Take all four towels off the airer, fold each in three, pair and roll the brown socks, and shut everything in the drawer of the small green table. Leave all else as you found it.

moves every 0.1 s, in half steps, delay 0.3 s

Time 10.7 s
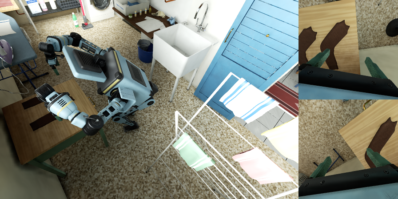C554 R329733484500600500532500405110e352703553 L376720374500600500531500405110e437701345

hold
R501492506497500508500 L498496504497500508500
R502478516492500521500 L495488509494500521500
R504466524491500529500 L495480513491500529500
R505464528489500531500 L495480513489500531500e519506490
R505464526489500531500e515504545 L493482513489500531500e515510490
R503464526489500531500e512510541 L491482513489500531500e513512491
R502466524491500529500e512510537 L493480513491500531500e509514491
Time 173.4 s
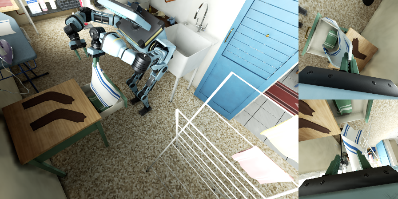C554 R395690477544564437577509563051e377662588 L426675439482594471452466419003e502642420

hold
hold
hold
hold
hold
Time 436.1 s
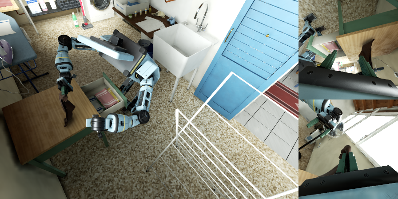C554 R379704398532481407468406508008e345692521 L428729367463579548408474472069e507723374

R500506498489506533500
R502504498489506533500
R500504498489506531500
R500504500489506531500
R500504500489506531500e503494494
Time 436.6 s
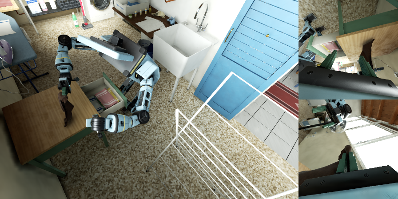C554 R379705398532481407499402520008e346690520 L428729367463579549408474472069e507724374

R500504500489508531500
R500504498489508533500
R500506498489506533500
R500504498489506531500e503494494
R502504500489506531500
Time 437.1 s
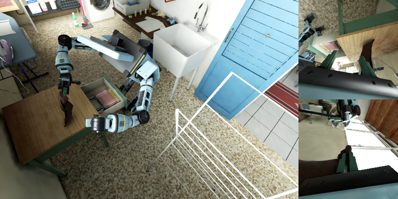C554 R379706397531481407529409529008e346689519 L428729367463579549408474472069e507724374

R502504500489506533500
R500504498489506533500
R500504498489506533500
R500504500489508533500e494516505
R500504500487508533500
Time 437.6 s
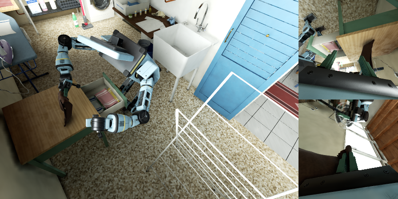C554 R379707397532481407557426535008e347689518 L428729367463579548408474472069e507723374

R500504500487506533500
R502504498489506533500
R500504498489506533500
R500504500489506533500e504492496
R500504500489506533500
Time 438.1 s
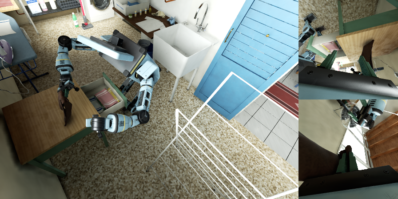C554 R379709397532481407579451537008e346691518 L428729367463579549408474472069e507723374

R500502498489506533500
R500504498489508533500
R500504500489508533500
R500504500489506533500
R500504498489506533500
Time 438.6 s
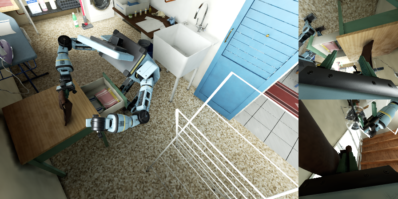C554 R379709396532482407592482535008e347690517 L428729367463579548408474472069e507723374

R500504498489506533500e498510498
R500504500489506533500
R498504500487506533500
R500500500489506531500
R502502498494504519500
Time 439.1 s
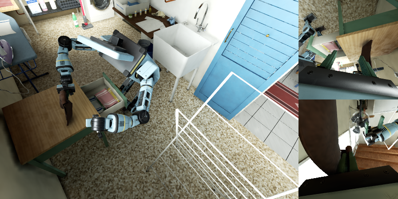C554 R379711396532483407594515530008e347691517 L428729367463579549408474472069e507724374

R500500500497502506500
hold
R500500500
hold
hold
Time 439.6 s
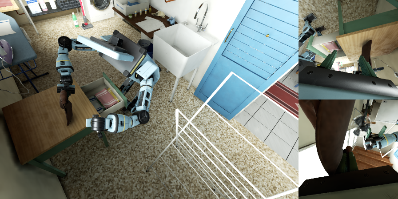C554 R379711396532482407591534525008e347692517 L428729367463579548408474472069e507724374

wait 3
R500504500505500514500
R500508500511500525500
R500506502513500529500e499486512
R502508502513500529500
R500508502513500529500
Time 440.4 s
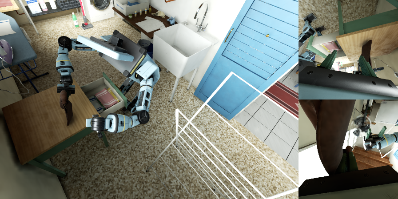C554 R379712396532485407590536525008e347691517 L428729367463579549408474472069e507724374

R502508500513500529500e503482506
R502508500513500529500e501488508
R500508502511500529500
R500506502503498530500
R502506500495496533500
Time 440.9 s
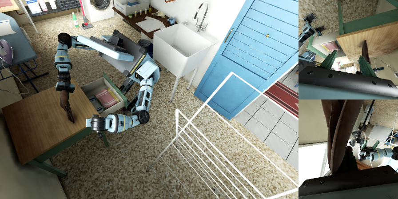C554 R380714396534505406577556531008e347686519 L428729367463579549408474472069e507723374

R500506500491494533500
R500504500489494533500
R500504500489494533500e502494500
R500506500491494533500
R502504500491494533500
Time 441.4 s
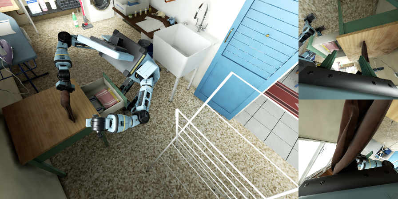C554 R380716396533515407557575532008e348683520 L428729367463579549408474472069e507723374

R500504502489494531500
R500504502489494531500e502494500
R500506500491494533500
R502504500491494533500
R500504500489494533500
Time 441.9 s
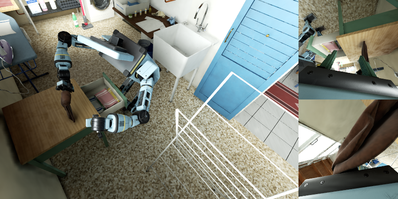C554 R380717397533517407529592527008e348683519 L428729367463579548408474472069e507723374

R500504502489494533500
R500506500491494533500
R500506500491494531500
R500504500489494531500e502494500
R500504500489494533500
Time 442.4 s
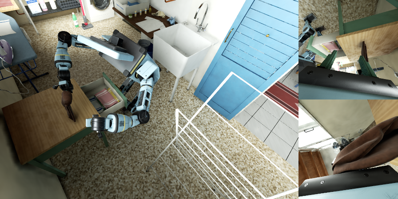C554 R380718397533518407498598519008e348682519 L428729367463579548408474472069e507723374

R500504500488494535500
R500504500488494535500e496512500
R500504500487492533500
R498504500487492533500
R500504500488494535500
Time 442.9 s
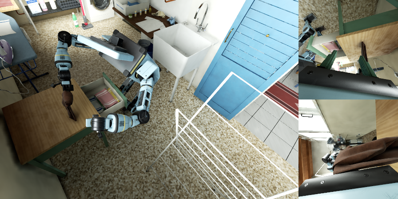C554 R380719397532519407467594508008e349681518 L428729367463579548408474472069e507723374

R502504502488494535500
R500504500487492533495
R500504500487492533500e498506500
R500504500488494535500
R500504500488494535500
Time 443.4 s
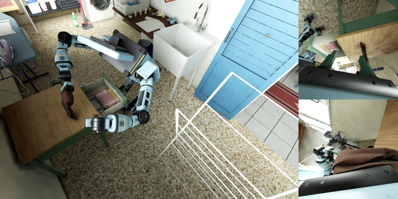C554 R380721397532519407438579495008e348682518 L428729367463579548408474472069e507723374

R500502500488492535500e500502498
R500504500488492535500
R500506500487492533500
R500504500487492533500
R500504500487494533500e506488495
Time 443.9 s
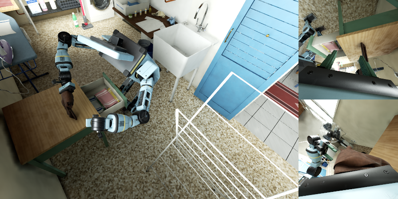C554 R380721397532518407417553482005e348683518 L428729367463579549408474472069e507723374

R500502502492496521500
hold
R500498500
hold
hold
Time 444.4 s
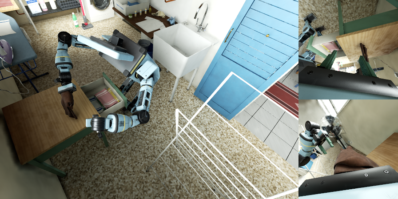C554 R380723397532518407407526473005e349682517 L428729367463579549408474472069e507723374

hold
hold
hold
hold
hold
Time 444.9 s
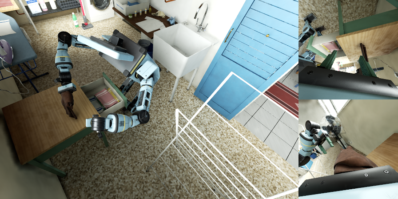C554 R380723397532518407407526473005e349681517 L428729367463579548408474472069e507723374

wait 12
R500500500498500502500
hold
R502500500500498502500
R504500502
R504500502500496504500
R506500501501494506500
R506500501501494508500
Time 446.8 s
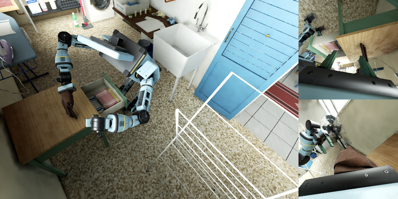C554 R380723397533518407407525472005e349682517 L428729367463579548408474472069e507723374

R508500503499492510500
R511500505499490512500e504492498
R515500507499486514500e508482497
R517502506500484520500e515470490
R519504508497480530500e521462486
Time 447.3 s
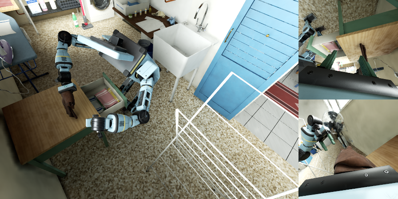C554 R382723398537520409408519467005e350680516 L428729367463579548408474472069e507723374

R517506510496476541500e521464488
R513508513493474547500e519470488
R511508511489472553500e514478495
R509508509486472558500e508486499
R505510508482474560500e500496504
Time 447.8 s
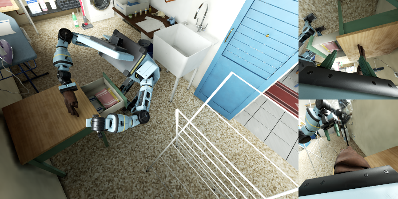C554 R387724400546530416413493450005e354673514 L428729367463579549408474472069e507723374

R501508506476476559500e493506509
R499506506474476557500e489514511
R496506504474478557500
R494506503473480553500e483524514
R494504503471480549500
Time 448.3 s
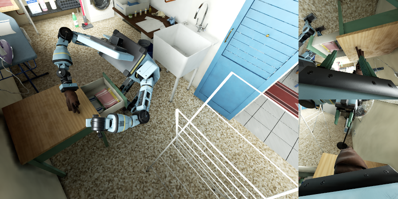C554 R388726402546541421444443439005e355671514 L428729367463579548408474472069e507723374

R492504501471482545500
R490502501472484539500
R488500499475486535500e481542514
R490502499477488533500
R488502499477490529500
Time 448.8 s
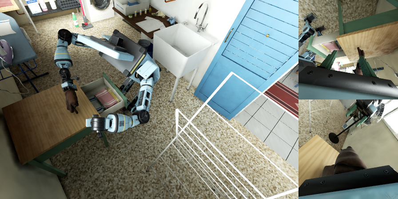C554 R386727403541540418489413452005e350677518 L428729367463579548408474472069e507723374

R488498499478490524500
R488498499482492520500e485542514
R488498499486494518500e489538511 Le498500500
R488500499487494513500
R488498499489496511500
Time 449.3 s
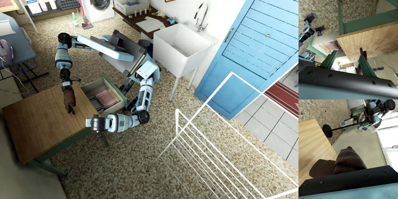C554 R383727402539533414518406472005e346688522 L428729367463579548408474472069e507723374

R488500499491498509500
R492496499493498507500
R494498499495498507500
R496498498496498504500
hold
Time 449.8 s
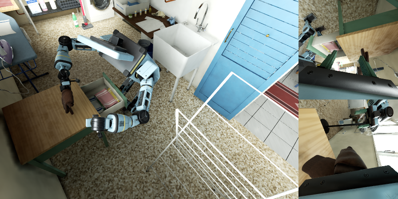C554 R380726402539528412529406483004e344696524 L428729367463579548408474472069e507723374

hold
hold
hold
hold
hold
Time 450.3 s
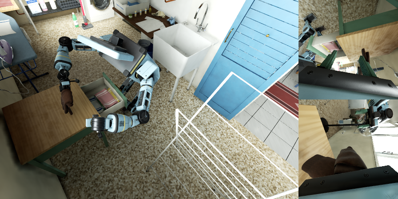C554 R379726402539528412532406485004e344698525 L428729367463579548408474472069e507723374

R500498500
hold
hold
hold
hold
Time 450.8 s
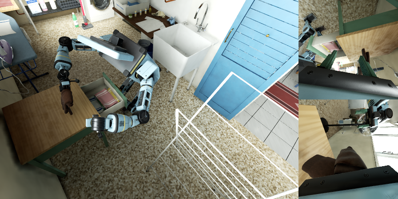C554 R379726402539528412531406485004e344698525 L428729367463579548408474472069e507723374

hold
Re498506504
R500502502500500502500
R502504502498498504500
R504504500499496506500
R504508500499494510500e500514496
R504508502497492514500
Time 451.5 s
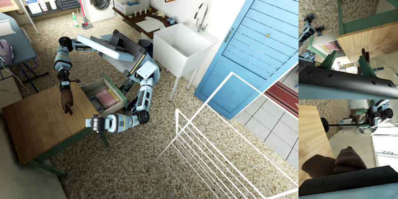C554 R379726402539528412532406484004e343698525 L428729367463579549408474472069e507724374

R502512504498490516500
R504512502496490521500e500516496
R504514502495488525500e500520496
R504514502493486531500e500520496
R504512502492486539500e500516498
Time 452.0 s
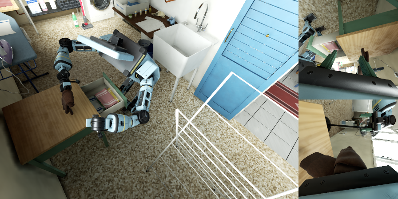C554 R380728403542531414542410488004e343701525 L428729367463579548408474472069e507723374

R504514500489484545500e501512494
R502510500483484552500e501504494
R498510498480484558500e500498500
R498508498478484559500e500494500
R500504498480486554500e500494500
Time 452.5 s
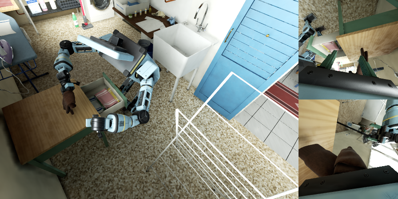C554 R381732403541538417569428501004e343705524 L428729367463579548408474472069e507723374

R498502498479488548500
R498500498479488544500e499506506
R498502498479490544500e499518506
R498502498479490544500
R498498498476490543500e499532508
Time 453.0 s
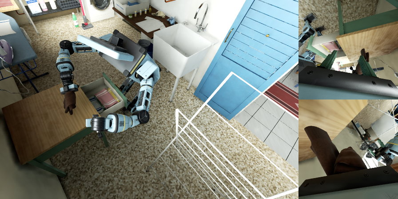C554 R381734402532540414594473522004e343705524 L428729367463579549408474472069e507724374

R498496498475490545500
R498498498473490545500
R500494498472488543500
R500494498474488541500
R502494498476490537500
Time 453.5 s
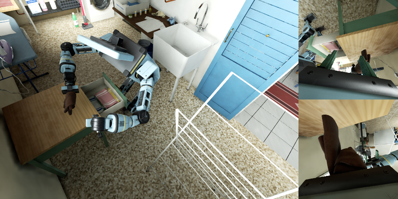C554 R380733402525533409593519532004e343711525 L428729367463579549408474472069e507723374

R502494500477492531500
R500492500481494526500
R500492500482494522500
R502492502486494518500
R502494502489496513500
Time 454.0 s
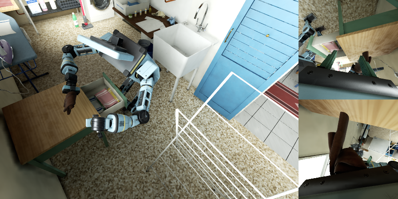C554 R381732401524519405576557531004e343719527 L428729367463579548408474472069e507723374

R500494502491498511500
R500496500493498509500e500500500
R500496500
R500498500498500502500
hold
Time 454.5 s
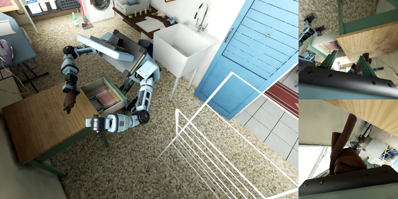C554 R381730402526512404565572526004e344722528 L428729367463579548408474472069e507723374

R500500500
hold
hold
hold
hold
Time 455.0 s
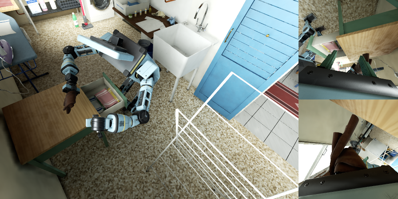C554 R381730402526510404563574525004e344721528 L428729367463579548408474472069e507723374

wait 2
L475504509494500497506e490482497
L450508517487498491512e470472499
L438510523485498490500
L438510523483498492505
L440510520483496492500
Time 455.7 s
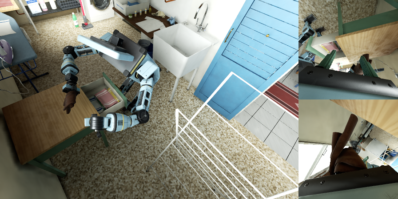C554 R381730402526510404563574525004e344721528 L424729369464581546407475472080e506722374

L440510520485496492505
L440510522485498492500
L440510522483498492505
L440508520483498492500
L440510520485498490505
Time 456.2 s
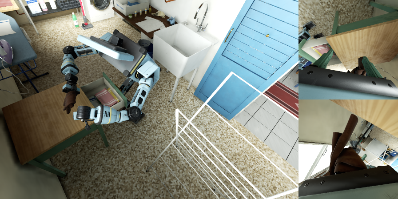C554 R381730402526510404563574525004e344721528 L408732374471590533406479473091e492717376

L440508520485498490500
L442508522483498492505
L442508522483498492500
L446508520485498492500
L465506512491498495500
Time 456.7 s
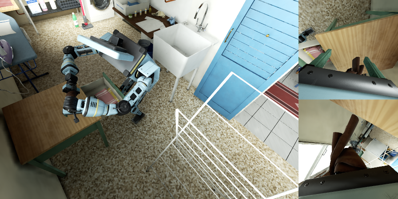C554 R381730402526510404563574525004e344721528 L391735380479596519405484474106e475712383

L488502503
hold
hold
hold
hold
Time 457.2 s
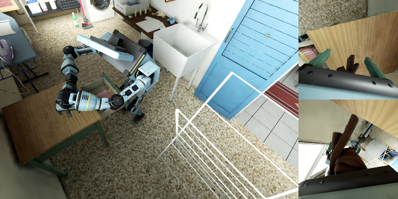C554 R381730402526510404563574525004e344721528 L382736384483598510404486474106e463707391

L500500500
hold
hold
hold
hold
L495502515
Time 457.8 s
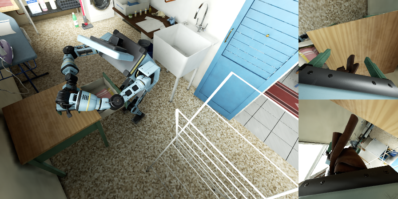C554 R381730402526510404563574525004e344721528 L382736384483598510404486474106e463707391

L491504529
L490506535e500500502
L491506533e498502502
L491504533
L490506535500500500500
L489506533
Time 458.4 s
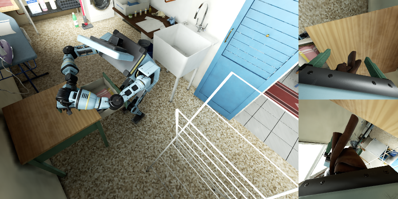C554 R381730402526510404563574525004e344721528 L380737389483598510404486474106e463708392

L491506531
L496502521
hold
hold
hold
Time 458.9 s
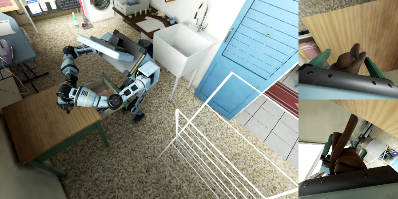C554 R381730402526510404563574525004e344721528 L378738398483598510404486474106e461710394

L502502500500500500495
hold
L504500500500500500495
L504500502
L506500501500500500495
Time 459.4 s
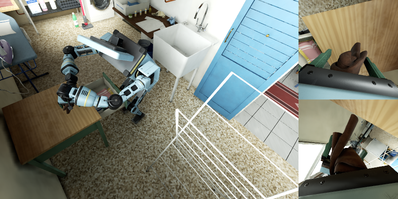C554 R381730402526510404563574525004e344721528 L378739398483598510404486474101e461710394

L504500502
L504500502500500500495
L504500502
L504500500500500500495
hold
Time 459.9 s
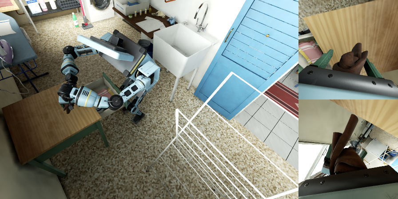C554 R381730402526510404563574525004e344721528 L379739399483598510404486474086e462711393

L500500500500500500495
hold
L500500500500500500495
hold
L500500500500500500495
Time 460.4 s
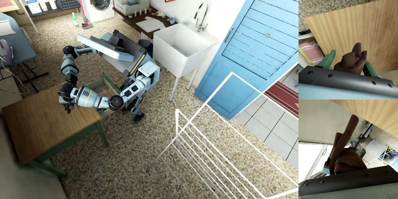C554 R381730402526510404563574525004e344721528 L380739399483598510404486474076e462711392

hold
L500500500500500500495
hold
L500500500500500500495
hold
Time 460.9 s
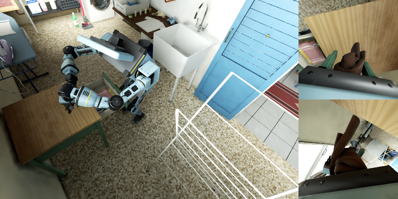C554 R381730402526510404563574525004e344721528 L380739399483598510404486474061e462711392

L500500500500500500495
hold
L500500500500500500495
hold
L500500500500500500495
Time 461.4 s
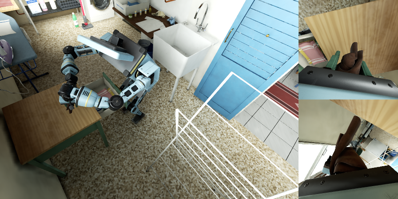C554 R381730402526510404563574525004e344721528 L380739399483598510404486474051e462711392

hold
L502500500500500500495
hold
L500500502500500500495
L500500502
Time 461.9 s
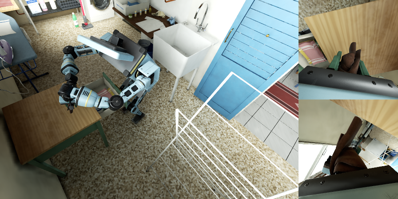C554 R381730402526510404563574525004e344721528 L380739399483598510404486474037e462711392

L500500502500500500495
hold
L502500502500502500497
L502500502500502500495
L502500502500500500495
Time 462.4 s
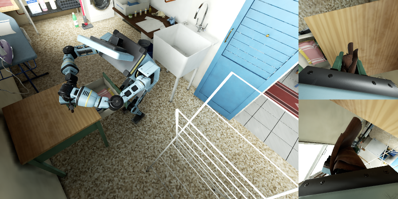C554 R381730402526510404563574525004e344721528 L380739399483598509405486474030e462711392

hold
L502500502500502500495
L502500502502502500495
hold
hold
L500500504500502498495
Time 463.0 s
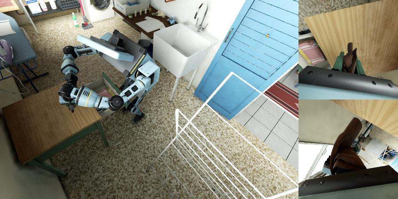C554 R381730402526510404563574525004e344721528 L380739398482598509405485474026e463711392

L502500504
L502500504500502500504
hold
hold
hold
